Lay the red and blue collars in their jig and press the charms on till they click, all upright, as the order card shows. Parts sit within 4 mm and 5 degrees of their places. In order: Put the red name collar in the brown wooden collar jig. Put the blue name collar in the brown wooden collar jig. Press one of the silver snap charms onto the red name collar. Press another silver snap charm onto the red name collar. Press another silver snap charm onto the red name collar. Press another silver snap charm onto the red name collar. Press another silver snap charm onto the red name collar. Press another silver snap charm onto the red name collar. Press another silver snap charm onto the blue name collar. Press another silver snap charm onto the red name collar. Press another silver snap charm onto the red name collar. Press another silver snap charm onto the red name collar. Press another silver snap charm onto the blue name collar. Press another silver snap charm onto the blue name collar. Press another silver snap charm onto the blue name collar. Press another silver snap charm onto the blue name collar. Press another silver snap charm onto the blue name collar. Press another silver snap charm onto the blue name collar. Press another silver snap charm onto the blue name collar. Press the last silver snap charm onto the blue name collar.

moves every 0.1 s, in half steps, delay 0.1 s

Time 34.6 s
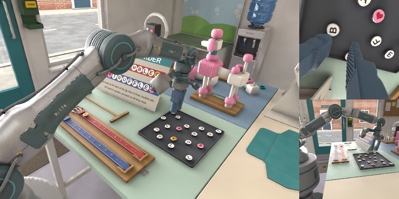C530 R537628442489598486443482420029e478546385

R501530502
hold
hold
R496498499502500499500
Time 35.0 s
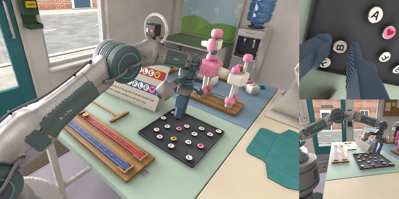C530 R538633443490598486444482419028e479548386

hold
hold
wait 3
R496496499
hold
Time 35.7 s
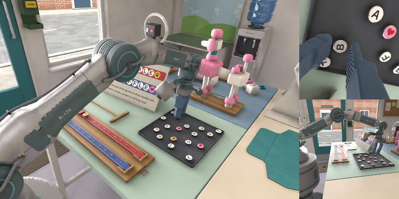C530 R538634443490599487443483419028e479547386

hold
hold
R499506498
R499512496
R499518496
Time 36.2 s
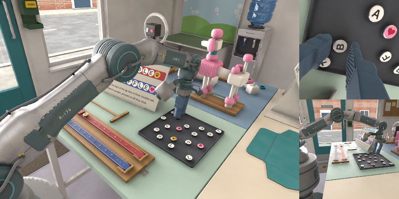C530 R538635442490599487444483419028e479547386

R499518498
R498514499
R498504499500500500487
R498498499
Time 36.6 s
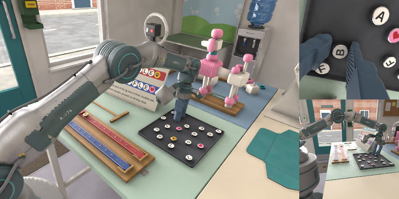C530 R538638442490599486444483419028e479548386

hold
hold
R499494498
R499476498
R494456498500500500490
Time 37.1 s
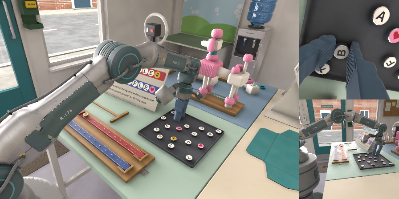C530 R538638442490599486444483419022e479547386

R474438495500502500500
R446434492500504500500
R412452487500504500500
R386480484498506499500
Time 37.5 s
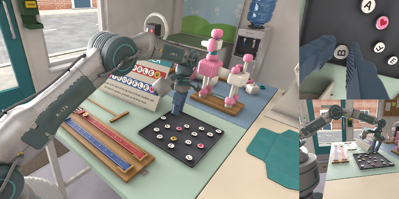C530 R531626442490599487442484420022e472535382

R372498483498506499500
R370498482499506502500
R372498483499508502500
R372498483499508502500
